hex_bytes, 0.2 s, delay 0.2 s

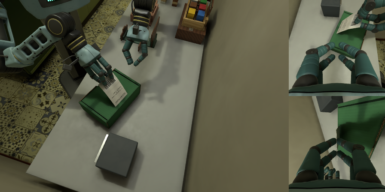R -105 492 345, 59 69 -42, -56 72 40, 0, tips 19 -7 131, 19 6 131, -19 7 130, -19 -7 131. L -7 489 435, -15 74 -66, -97 0 23, 8, tips 19 12 131, 19 -12 131, -19 -12 131, -19 12 131. Base. Camera 653, 6 87 49, 100 -7 0

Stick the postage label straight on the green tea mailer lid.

80486D807800800800FFF80080080080080080080080080080080080081A8058247D6801827ECD800800800800800800800800800800800800800800800
